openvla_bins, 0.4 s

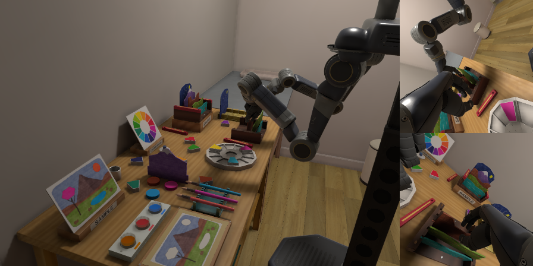R 262 -92 1482, -9 88 47, -90 -27 33, 18, tips 15 31 125, 24 63 125, 6 64 125, -10 40 66, -21 39 59. L 215 -62 1308, -26 72 65, -67 35 -65, 13, tips 15 -33 125, 24 -60 125, 6 -61 126, -10 -40 66, -21 -39 59. Base. Camera 621, 4 -91 -41

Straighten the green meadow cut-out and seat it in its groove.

139 127 118 155 130 130 47 128 128 128 128 128 128 128 128 128 128 128 128 128 128 128 128 128 128 128 128 128 36 128 128 128 128 128 128 128 128 128 128 128 128 128 128 128 128 128 128
